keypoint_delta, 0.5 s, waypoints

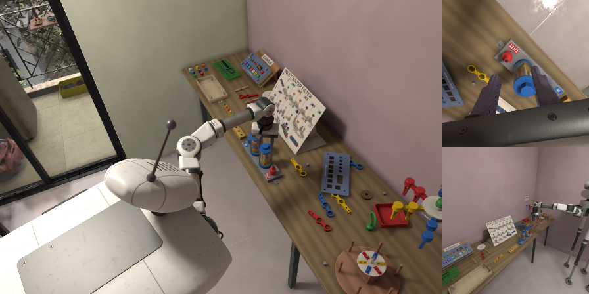R 97 1083 1084, 0 100 1, -98 0 18, 45. Base. Camera 1334, -7 70 71, 100 10 0

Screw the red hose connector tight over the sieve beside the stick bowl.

done
